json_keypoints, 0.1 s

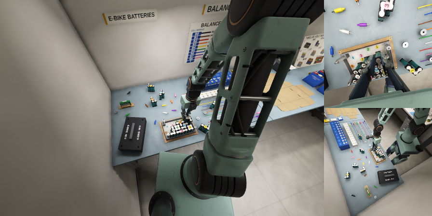R 383 24 115, 0 0 -100, 36 -93 0, 19. Base. Camera -9 142 752, 56 6 -83, 10 -99 0
{"arm": {"points": [382.8, 24.2, 235.0, 376.1, 42.4, 115.0, 390.0, 6.2, 115.0]}, "base": [0.0, 0.0, 0.000]}

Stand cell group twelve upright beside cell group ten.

{"arm": {"points": [381.7, 25.3, 223.4, 376.8, 38.6, 103.4, 387.1, 11.8, 103.4]}}
